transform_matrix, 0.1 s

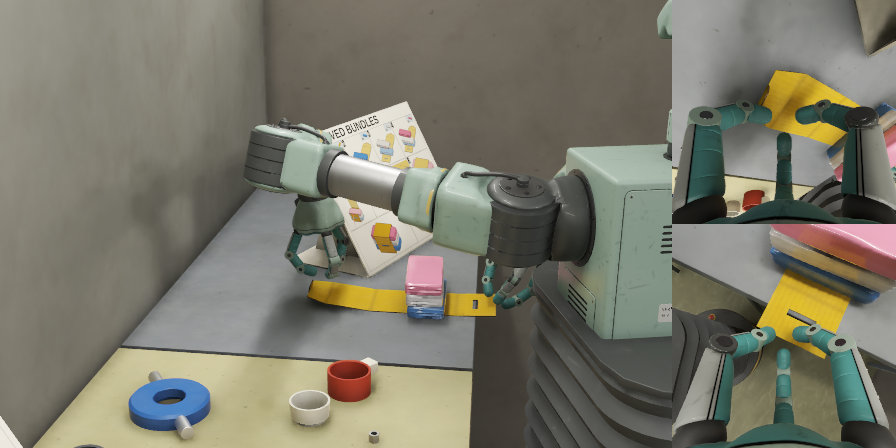R 428 122 25, -11 58 -81, 93 -24 -29, 24, tips 0 -20 146, 17 10 147, -18 10 147. L 516 426 48, -3 -12 -99, 71 -71 6, 30, tips 0 23 133, 20 -12 133, -20 -11 133. Base. Camera -1050 566 674, 94 -10 -32, -10 -99 -1
right matrix: 0.360 0.927 -0.107 0.428 0.781 -0.236 0.578 0.122 0.510 -0.292 -0.809 0.025; gripper: 0.024; thumb: 0.000 -0.020 0.146; index: 0.017 0.010 0.147; middle: -0.018 0.010 0.147
left matrix: 0.708 0.705 -0.029 0.516 0.698 -0.706 -0.118 0.426 -0.104 0.064 -0.993 0.048; gripper: 0.030; thumb: 0.000 0.023 0.133; index: 0.020 -0.012 0.133; middle: -0.020 -0.011 0.133
base: 0.000 0.000 0.000

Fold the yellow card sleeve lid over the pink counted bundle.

right matrix: 0.360 0.927 -0.108 0.428 0.782 -0.237 0.577 0.122 0.509 -0.292 -0.809 0.026
left matrix: 0.708 0.706 -0.029 0.516 0.699 -0.706 -0.119 0.425 -0.104 0.064 -0.993 0.047; index: 0.021 -0.012 0.133; middle: -0.021 -0.011 0.132
